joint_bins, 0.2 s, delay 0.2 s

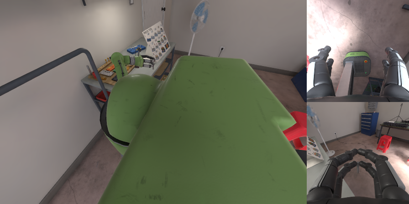R joints 63 42 31 31 72 108 -49, 139 -844 994, -82 -51 -26, -52 85 0, 0, tips 18 -6 146, 18 7 146, -18 10 147, -18 -10 147. L joints 95 -29 92 52 65 -154 145, 49 576 807, -1 -1 -100, 100 -9 0, 126, tips 18 74 147, 18 -74 147, -18 -74 147, -18 74 147. Torso joints 573. Base. Head -83 49. Camera 43 -69 1418, 8 -66 -75, -99 -12 0

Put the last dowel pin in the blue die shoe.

127 124 132 131 126 130 125 0 128 128 128 128 128 128 128 128 128 128 128 128 127 132 125 126 127 129 128 255 128 128 128 128 128 128 128 128 128 128 128 128 128 121 104 128 128 128
